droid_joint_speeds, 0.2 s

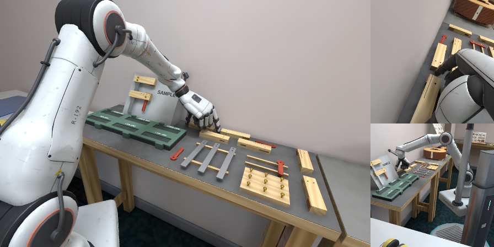R joints -51 29 86 -66 74 107, 598 427 22, 24 20 -95, 65 -76 0, 99, tips 21 -15 175, 22 148 176, 9 62 106, -14 57 94, -31 56 85. Torso joints 388. Base. Camera 216 -267 392, 35 84 -42, 93 -36 6

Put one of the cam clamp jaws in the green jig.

[0.00, 0.00, 0.00, 0.00, 0.00, 0.00, 0.39, 0.001, 0.052, 0.009, -0.004, -0.061, 0.010, 0.000, 0.000, 0.000, 0.000, 0.000, 0.000, 0.000, 0.000, 0.000, 0.000, 0.000, 0.000, 0.00]
